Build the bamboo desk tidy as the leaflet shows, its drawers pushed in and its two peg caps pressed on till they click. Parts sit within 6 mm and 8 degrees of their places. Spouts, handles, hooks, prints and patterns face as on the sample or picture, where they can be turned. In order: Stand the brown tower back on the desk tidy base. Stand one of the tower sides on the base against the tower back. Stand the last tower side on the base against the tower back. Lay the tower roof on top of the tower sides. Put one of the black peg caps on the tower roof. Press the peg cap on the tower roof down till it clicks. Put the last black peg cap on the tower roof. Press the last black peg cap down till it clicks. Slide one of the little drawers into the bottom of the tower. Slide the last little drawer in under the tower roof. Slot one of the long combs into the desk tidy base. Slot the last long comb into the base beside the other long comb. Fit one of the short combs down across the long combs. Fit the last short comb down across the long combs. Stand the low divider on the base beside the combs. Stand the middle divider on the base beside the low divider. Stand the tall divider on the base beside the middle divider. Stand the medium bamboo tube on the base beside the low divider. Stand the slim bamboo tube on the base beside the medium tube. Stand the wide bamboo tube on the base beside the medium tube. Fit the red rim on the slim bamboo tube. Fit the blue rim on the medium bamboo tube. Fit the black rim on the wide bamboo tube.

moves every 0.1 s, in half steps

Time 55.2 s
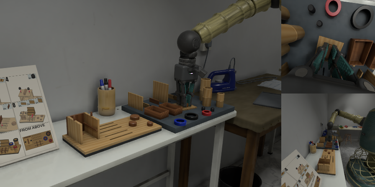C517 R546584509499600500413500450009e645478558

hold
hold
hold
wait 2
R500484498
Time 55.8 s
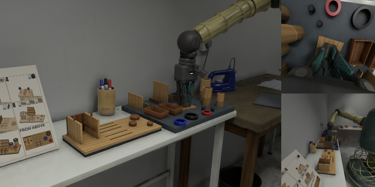C517 R546584509499600500413500450009e645478558

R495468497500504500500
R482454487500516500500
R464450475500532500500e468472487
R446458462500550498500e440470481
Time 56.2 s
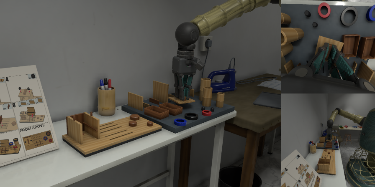C517 R542575507499600501408499461010e642473556

R432470454500562500500e419468472
R423476449500566500500e412466467
R423476449500568500500e413468463
R425478449500570502500e417468460
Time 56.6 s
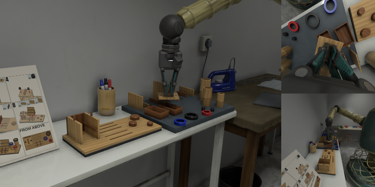C517 R527570496501600501400501509009e624466548

R425480449500570502500e418470456
R425480449498568502500e422472453
R425484449498568502500e423474449
R425486449500568502500e423476447
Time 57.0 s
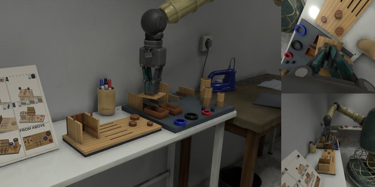C517 R510566485501600500418500557009e606460538

R425486449500568500500e425478443
R425488449500570502500e428478440
R425488449500570502500
R425488449500568502500
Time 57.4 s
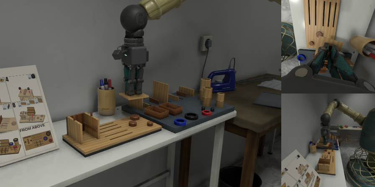C517 R494563474501600500457500591009e590455525

R425488449498568502500e435486433
R426490451500568502500e437490435
R426490451500568502500e439490428
R425488449500570502500e442488424
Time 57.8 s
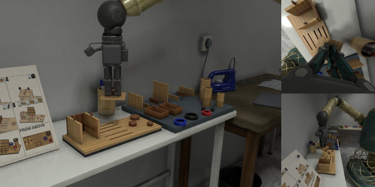C517 R477561464501600500507500600009e576452509

R425488449500570502500e444494424
R426488451500568502500e444498422
R428492450500566502500e447502421
R432500454500562502500e450508427
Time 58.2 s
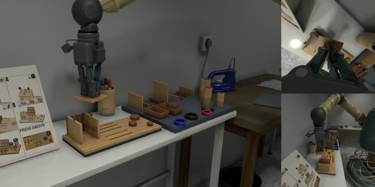C517 R461558453501600500556500583009e563452492

R443510460500554502500
R464520477500534502500
R484522490500514502500
R496514499
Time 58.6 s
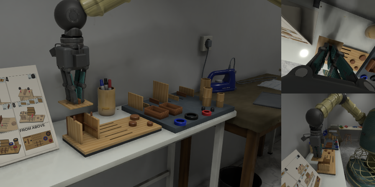C517 R452561447500600500576500565009e556454482

hold
R502500500500500500500
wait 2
R500500500
hold
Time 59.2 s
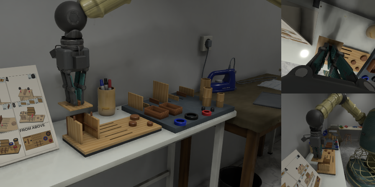C517 R452562447500600500576500565009e556455482

hold
R507500491
R517500481
R528500469
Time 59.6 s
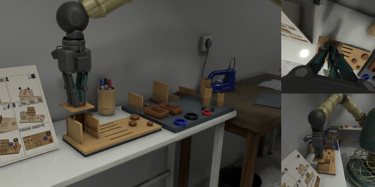C517 R455562444500600500576500565009e557453481

R531502463e509484495
R525506468
R519514477
R510514488
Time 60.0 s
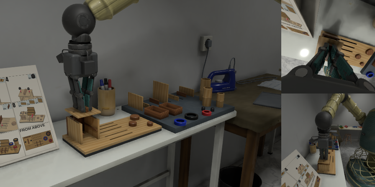C517 R460564438500600500576500565009e558451480

R503510495
R500510500
R500510500
R500510500
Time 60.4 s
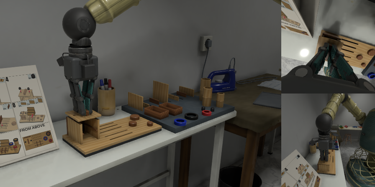C517 R460567438500600500576500565009e557451480

R502510500
R502512500
R502514500
R502510498
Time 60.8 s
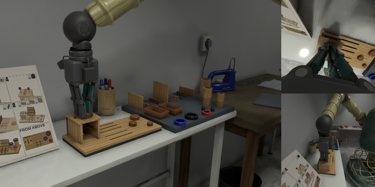C517 R460569438500600500576500565009e557452479

hold
R500506498
hold
R500506498500500502510
R500506498500500502509
hold
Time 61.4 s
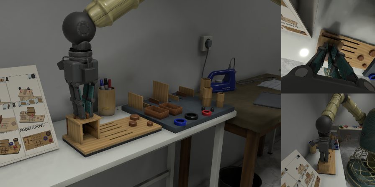C517 R460569438500600500576500565019e556453479

hold
hold
hold
R500488500
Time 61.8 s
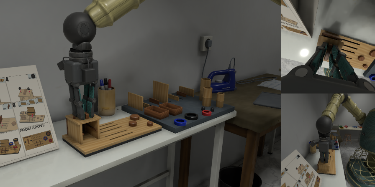C517 R460569438500600500576500565018e556453479

R500474500500500500503
R502460502e513484506
R509458505500498500500e518480511
R529468516500494500500e528474522
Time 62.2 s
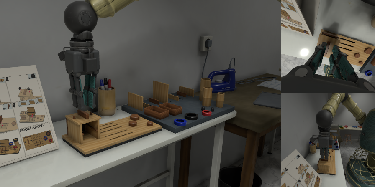C517 R462561438500600500576500566021e559449480

R548482525500490500500e537470533
R570498536500484500500e546470548
R584508544500480500500e553472557
R590512547500480498500e558476560
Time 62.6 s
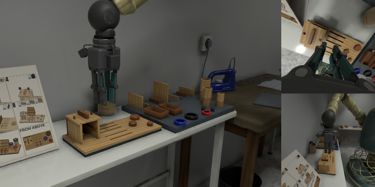C517 R477561447499600500567501574021e569442490

R592514549500480498500e557480558
R590514549500478498500e559480556
R590514549500478498500e561482553
R590514547500480498500e563486553
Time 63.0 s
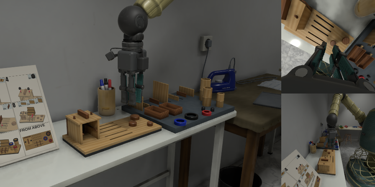C517 R497565457500600500554501584021e582438502

R590514547500480500500e565490553
R590514549502480500500e567490553
R590514549502480498500e566492551
R590514547500480498500e568494548
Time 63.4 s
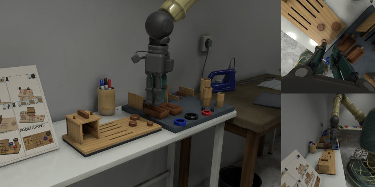C517 R514567466499600500543500590021e597435514

R590514547500480498500e572496548
R590512547500480498500e574500545
R590514547502480498500e576502545
R590514547502478498500e577504543
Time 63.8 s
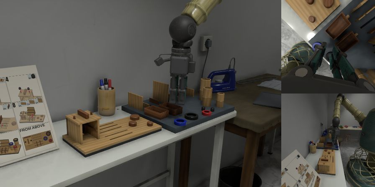C517 R537571477499600500526500596021e613435524

R590514549500478498500e581504542
R590514549500480500500e587506539
R590514547502480500500e589510537
R590514545502480498500e590514535
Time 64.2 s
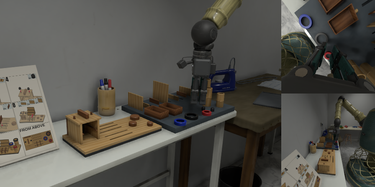C517 R557574488499600500511500599021e633437533

R588514547500480498500e594516532
R582512544500482498500e591516527
R571510538502484498500e580516522
R549508527502488498500
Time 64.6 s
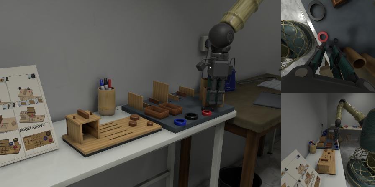C517 R573577497499600499497501600021e653441540

R529504516502494498500
R513502508
hold
R500500500500500500500
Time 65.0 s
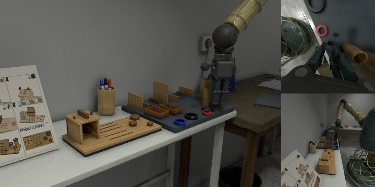C517 R576577498500600500496500600021e657441540

hold
hold
R496508499502500500506
R494518499502500498500
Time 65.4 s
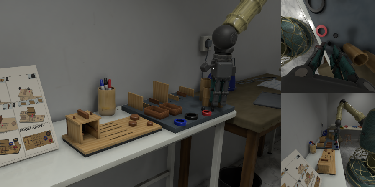C517 R576578498500600500496500600024e656441540

R494526501
R496532501e473514508
R498526500e479514507
R500518498e486510504
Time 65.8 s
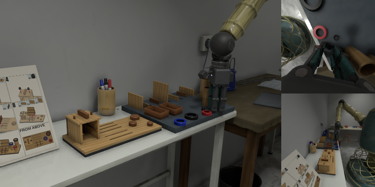C517 R575584498501600500496500600027e650444541

R500508498e492504501
Re498502500
hold
hold
R500498500502500500473
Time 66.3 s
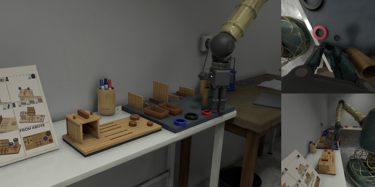C517 R575585498501600500496500600027e649444542

hold
R500500500500500500500
hold
hold
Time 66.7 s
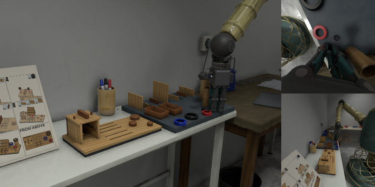C517 R575585498501600501496499600012e649444542

hold
hold
hold
R498488498
R493474497
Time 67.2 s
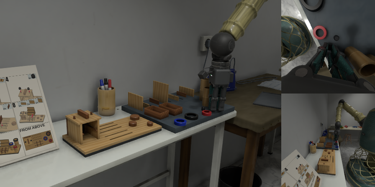C517 R575583498501600501496499600012e650443541

R476466486500496500500e495488491
R454468475500492500500e466488487
R429474462500488498500e433488482
R414480452500486500500e414492479
